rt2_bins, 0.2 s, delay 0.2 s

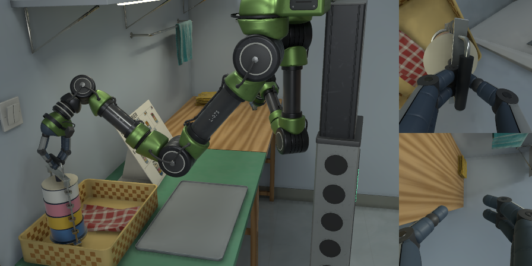R 328 -613 274, 51 -83 -23, 13 -19 97, 50, tips 0 -34 145, 12 33 147, -12 33 147. L 660 383 302, 11 22 -97, 46 85 25, 0, tips 0 2 143, 12 -1 146, -12 -2 145. Base. Camera -179 1285 787, 36 -87 -33, -93 -37 -4

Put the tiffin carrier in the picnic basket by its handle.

0 128 128 128 128 128 128 153 128 128 128 128 128 128 128 128 128 128 128 121 128 128 128 255 128 128 128 128 128 128 128 128 128 128 128 128
